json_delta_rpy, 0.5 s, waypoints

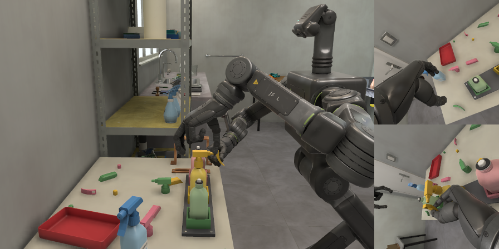R 356 68 164, -6 100 -6, 92 3 -40, 0, tips 16 36 124, 17 53 125, 6 45 63, -10 43 56, -22 42 51. L 429 329 292, 0 0 -100, -100 0 0, 68, tips 15 -5 124, 24 -88 125, 6 -89 125, -10 -40 66, -22 -39 59. Base. Camera 444 1092 564, 2 -97 -26, -100 -2 0

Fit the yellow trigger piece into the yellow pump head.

{"right": {"position": {"x": 21.9, "y": 0.1, "z": 0.2}, "rotation": {"roll": -0.3, "pitch": -0.6, "yaw": 0.0}, "grip": 0.01, "thumb": {"thumb_x": 1.6, "thumb_y": 10.6, "thumb_z": -3.6}, "index": {"index_x": 1.7, "index_y": -10.8, "index_z": -4.1}, "middle": {"middle_x": 0.0, "middle_y": 0.1, "middle_z": 0.7}, "ring": {"ring_x": -0.2, "ring_y": -0.2, "ring_z": -0.1}, "little": {"little_x": 0.4, "little_y": 0.0, "little_z": -0.1}}, "left": {"position": {"x": 0.5, "y": -0.4, "z": -0.2}, "rotation": {"roll": 0.2, "pitch": 0.2, "yaw": -0.3}, "grip": 0.72, "thumb": {"thumb_x": 0.0, "thumb_y": -0.3, "thumb_z": 0.0}, "index": {"index_x": 0.0, "index_y": -0.2, "index_z": 0.0}, "middle": {"middle_x": 0.0, "middle_y": -0.2, "middle_z": 0.0}, "ring": {"ring_x": 0.0, "ring_y": 0.3, "ring_z": -0.5}, "little": {"little_x": 0.2, "little_y": 0.0, "little_z": 0.0}}, "base": {"forward": 0.1, "left": 0.0, "turn_left": 0.0}}
